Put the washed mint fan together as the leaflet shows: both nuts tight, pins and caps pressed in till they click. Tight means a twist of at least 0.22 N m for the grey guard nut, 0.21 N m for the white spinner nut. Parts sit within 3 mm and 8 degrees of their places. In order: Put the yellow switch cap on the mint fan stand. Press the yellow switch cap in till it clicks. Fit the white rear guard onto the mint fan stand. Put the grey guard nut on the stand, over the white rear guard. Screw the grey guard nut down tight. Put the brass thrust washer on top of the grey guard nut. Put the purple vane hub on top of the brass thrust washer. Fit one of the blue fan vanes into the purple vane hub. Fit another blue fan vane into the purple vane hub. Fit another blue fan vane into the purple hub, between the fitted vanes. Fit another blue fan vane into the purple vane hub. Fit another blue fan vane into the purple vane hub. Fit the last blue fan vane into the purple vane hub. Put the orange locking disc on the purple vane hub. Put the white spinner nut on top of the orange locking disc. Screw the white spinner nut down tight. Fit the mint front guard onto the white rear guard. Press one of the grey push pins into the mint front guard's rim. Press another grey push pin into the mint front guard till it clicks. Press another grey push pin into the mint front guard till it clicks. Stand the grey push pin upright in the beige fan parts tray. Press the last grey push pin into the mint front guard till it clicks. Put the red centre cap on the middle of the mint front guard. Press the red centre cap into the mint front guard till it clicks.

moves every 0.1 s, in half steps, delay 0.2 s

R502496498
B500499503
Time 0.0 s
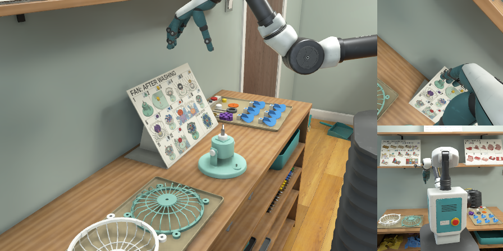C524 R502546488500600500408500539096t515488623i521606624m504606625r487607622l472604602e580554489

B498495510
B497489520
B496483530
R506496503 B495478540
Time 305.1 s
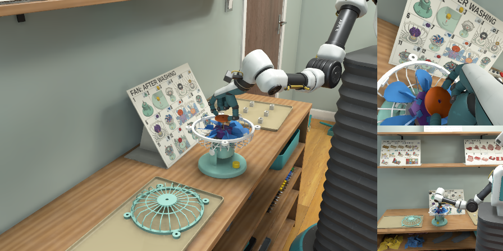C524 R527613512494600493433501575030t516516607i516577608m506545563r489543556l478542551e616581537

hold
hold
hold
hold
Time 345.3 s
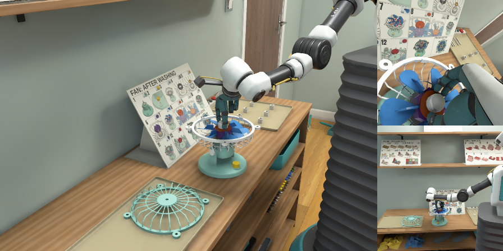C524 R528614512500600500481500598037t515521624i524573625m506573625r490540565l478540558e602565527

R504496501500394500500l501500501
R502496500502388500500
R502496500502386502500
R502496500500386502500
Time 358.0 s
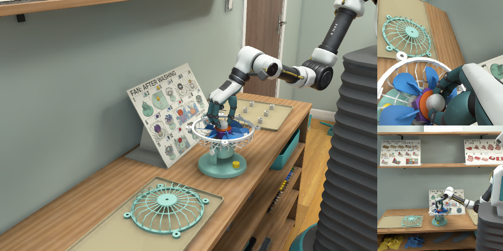C524 R528614512500600500401500486024t516526624i524565626m505565625r490543556l478542551e619589555

R504496503502596500500
R504498501502596500500t500510497i499494498m501495498
R504496501500596500500
R504496501500596500500t500511497
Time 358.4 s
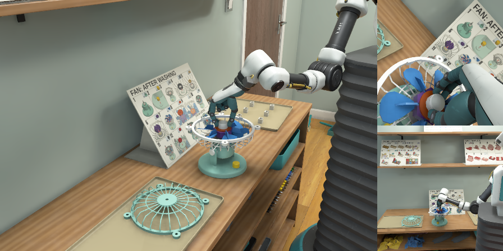C524 R528614512500600500411500545024t516526624i524565626m506565625r490543556l478542551e618584541

R504496501500596500500
R504496501500594500500
R504496501500582500500t501513497i499493498m499494498
R506496501500566500500t501515497
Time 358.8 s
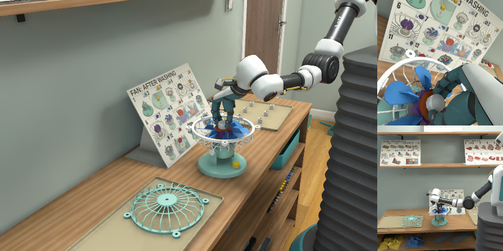C524 R528614512500600500460500592024t515526624i524565625m507565625r490543556l478542551e607572531

R506496501500542500500
Rt501512497i499494498m500495498
Rt501514497i499493498m500494498
R504496501500500500500t501515496
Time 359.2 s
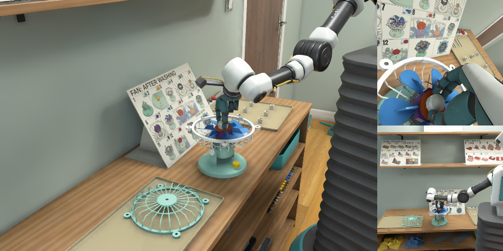C524 R528614512500600501492499600024t515526624i524565625m506565625r490543556l478542551e600562527

R504496501
hold
Rt500507499i499497499m500497499
Rt500499500i500501500m500501500
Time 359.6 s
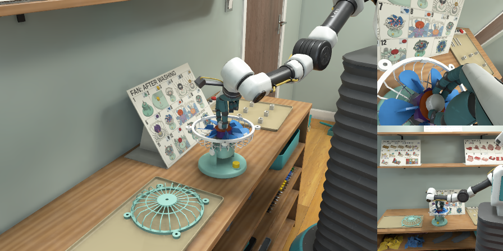C524 R528614513500600501492499600025t515525625i524565625m506565625r490543556l478542551e600562526

Rt500497500i500502500m500502500
Rt500496500i500504500m500504500
Rt500496500i500506500m500506500r500498502l500499502
Rr500499504l500499503
Rt499500500i499502500m500503500r500498507l501497504
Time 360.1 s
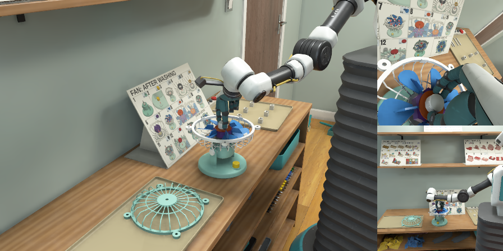C524 R528614513500600501492499600035t515521625i525571625m506570625r490542557l478541552e600562527

Rt500501500l501499505
R502496500500486500500t500501500r499500503
R502496500500466500500r500500502l500500503
R504498499500442500500r500500502
